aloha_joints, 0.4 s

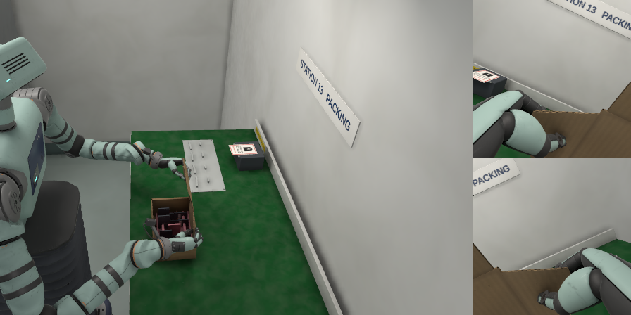R joints 18 36 -25 110 16 -33 116, 539 -137 162, 46 83 -31, 88 -46 7, 0, tips 13 33 104, 19 42 105, 4 45 105. L joints 15 29 -21 111 21 -36 105, 536 128 163, 47 -83 -31, -88 -47 -6, 0, tips 12 -33 104, 17 -43 105, 3 -45 106. Torso joints 282. Base. Camera 399 -1019 1123, 21 78 -59, 98 -19 11
[0.262, 0.505, -0.358, 1.935, 0.359, -0.626, 1.837, 0.00, 0.012, -0.033, 0.104, 0.017, -0.043, 0.105, 0.003, -0.045, 0.106, 0.307, 0.632, -0.440, 1.923, 0.279, -0.577, 2.017, 0.00, 0.013, 0.033, 0.104, 0.019, 0.042, 0.105, 0.004, 0.045, 0.105, 0.282, 0.000, 0.000, 0.000]

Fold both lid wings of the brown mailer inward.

[0.142, 0.152, -0.284, 2.011, -0.056, -0.824, 1.972, 0.00, 0.015, -0.051, 0.097, 0.016, -0.033, 0.100, 0.004, -0.035, 0.101, 0.173, 0.276, -0.330, 2.007, -0.050, -0.837, 2.108, 0.00, 0.015, 0.049, 0.097, 0.017, 0.031, 0.100, 0.004, 0.037, 0.102, 0.282, 0.000, 0.000, 0.000]
